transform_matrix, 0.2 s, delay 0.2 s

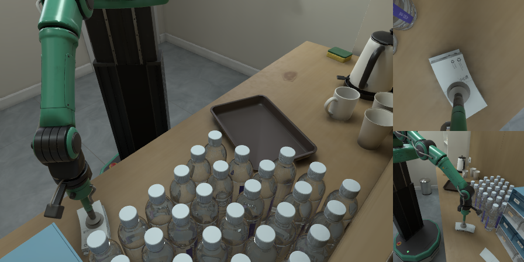R 614 18 17, -1 -1 -100, 0 -100 1, 0. Camera 1003 278 652, -75 0 -66, 2 100 -2
matrix: 1.000 0.001 -0.011 0.614 0.001 -1.000 -0.005 0.018 -0.011 0.005 -1.000 0.017; gripper: 0.000

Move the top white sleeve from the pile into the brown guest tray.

matrix: 1.000 0.001 -0.010 0.582 0.001 -1.000 -0.005 0.040 -0.010 0.005 -1.000 0.068
